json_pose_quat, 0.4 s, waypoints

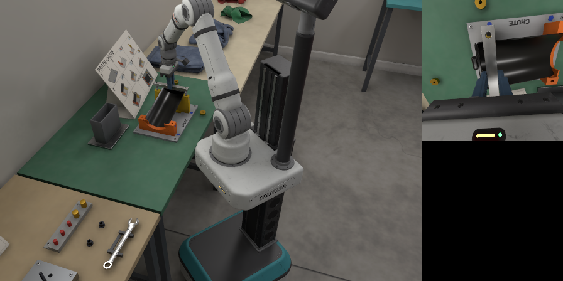R 50 -523 154, 0 0 -100, 77 64 0, 19. Base. Camera 688 864 1134, -40 -64 -66, -85 53 0
{"arm": {"position": [0.050, -0.523, 0.154], "rotation": [0.001, -0.423, -0.906, -0.002], "gripper": 0.019}, "base": [0.000, 0.000, 0.000]}

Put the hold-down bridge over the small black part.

{"arm": {"position": [0.049, -0.523, 0.134], "rotation": [0.000, -0.418, -0.908, -0.001], "gripper": 0.000}}
